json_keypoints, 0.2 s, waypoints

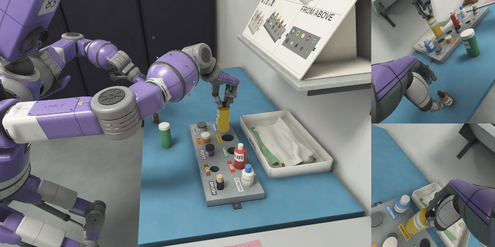R 694 24 177, 4 3 -100, 91 42 5, 8, tips 15 30 124, 24 55 125, 6 51 125, -10 43 56. L 441 255 87, 10 -4 -99, -92 39 -11, 48, tips 15 -15 125, 24 -78 126, 7 -79 126, -10 -40 66. Base. Camera 501 -762 597, 6 85 -52, 99 -12 -8
{"right": {"points": [688.9, 20.4, 296.4, 681.3, 17.8, 175.8, 707.0, 29.6, 177.3], "thumb": [14.6, 29.9, 124.3], "index": [23.9, 55.3, 125.5], "middle": [5.7, 51.3, 124.9], "ring": [-9.8, 43.3, 55.8]}, "left": {"points": [428.9, 260.3, 206.6, 410.3, 268.1, 83.5, 472.5, 242.0, 91.2], "thumb": [14.7, -15.4, 124.7], "index": [23.8, -78.2, 125.6], "middle": [6.7, -78.6, 125.7], "ring": [-9.9, -39.9, 65.6]}, "base": [0.0, 0.0, 0.000]}

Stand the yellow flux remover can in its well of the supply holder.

{"right": {"points": [697.2, 23.7, 290.1, 693.9, 22.9, 169.7, 712.1, 31.3, 170.8], "thumb": [16.4, 44.7, 120.2], "index": [21.0, 43.7, 121.2], "middle": [5.6, 48.1, 123.5]}, "left": {"points": [428.7, 260.3, 206.6, 410.1, 268.1, 83.5, 472.4, 241.8, 91.3], "thumb": [14.8, -15.2, 124.7], "index": [23.8, -78.4, 125.6], "ring": [-9.9, -39.9, 65.7]}}
